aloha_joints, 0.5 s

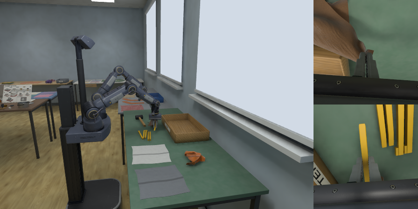R joints -22 70 -4 61 -18 57 -44, 581 11 52, 0 0 -100, -97 26 0, 11. L joints 3 37 -14 88 -11 28 -6, 597 325 143, 39 0 -92, -3 100 -1, 2. Torso joints 594. Base. Camera 312 -1622 688, 17 95 -25, 99 -17 0
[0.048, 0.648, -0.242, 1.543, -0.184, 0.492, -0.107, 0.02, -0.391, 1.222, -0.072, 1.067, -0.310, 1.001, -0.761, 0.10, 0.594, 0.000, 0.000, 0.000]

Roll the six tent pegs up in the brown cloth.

[0.041, 0.650, -0.250, 1.543, -0.191, 0.491, -0.102, 0.00, -0.375, 1.193, -0.075, 1.110, -0.315, 0.983, -0.773, 0.00, 0.594, 0.000, 0.000, 0.000]
